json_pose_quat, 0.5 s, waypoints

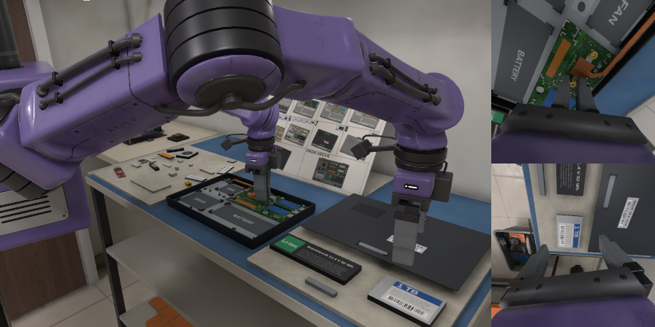R 556 -407 117, 0 0 -100, 87 50 0, 94. L 547 23 31, 1 0 -100, 80 60 0, 16. Base. Camera 94 -742 445, 44 83 -35, 87 -48 -4
{"right": {"position": [0.556, -0.407, 0.117], "rotation": [0.001, 0.500, 0.866, -0.002], "gripper": 0.094}, "left": {"position": [0.547, 0.023, 0.031], "rotation": [0.003, 0.448, 0.894, 0.000], "gripper": 0.016}, "base": [0.000, 0.000, 0.000]}

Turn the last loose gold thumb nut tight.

{"right": {"position": [0.556, -0.407, 0.116], "rotation": [-0.001, 0.500, 0.866, -0.003]}, "left": {"position": [0.546, 0.023, 0.031], "rotation": [0.003, -0.175, 0.985, 0.001]}, "base": [0.000, 0.000, -0.001]}
